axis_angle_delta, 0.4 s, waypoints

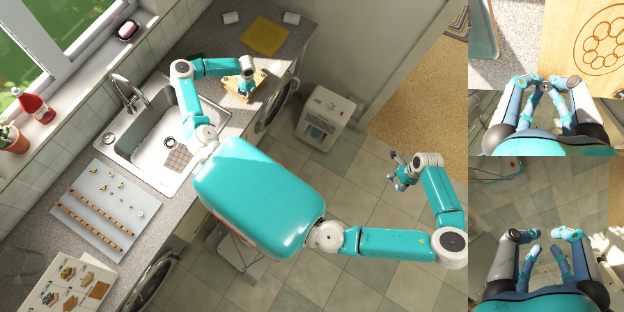R 419 -381 231, 0 0 -100, 50 -86 0, 26, tips 0 -20 123, 20 0 123, 0 20 123, -20 0 123. L 450 390 80, 1 0 -100, 59 81 1, 15, tips 0 14 123, 15 0 123, 0 -14 123, -14 0 122. Base. Camera -234 -122 1438, 26 24 -93, 62 -78 -3

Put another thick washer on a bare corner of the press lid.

right position: 0.0 0.0 0.0; gripper: 2.7; thumb: 0.0 0.0 0.0; index: 0.0 0.0 0.0; middle: 0.0 0.0 0.0; ring: 0.0 0.0 0.0
left position: 0.1 0.0 1.5; gripper: 2.6; thumb: 0.0 0.6 0.0; index: 0.6 0.0 0.0; middle: 0.0 -0.7 0.0; ring: -0.6 0.0 0.0
base: 0.0 0.0 0.0
